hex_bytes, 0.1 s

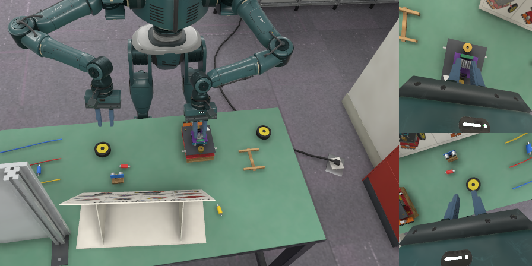R -227 1037 720, 2 95 -32, -100 -1 -7, 29. L 105 1093 729, 7 92 -39, -99 1 -17, 21. Base. Camera 1194, 8 83 56, 100 -9 0

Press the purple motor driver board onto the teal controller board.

800800800800800800BCE7F97FC813800800800FFF800800800
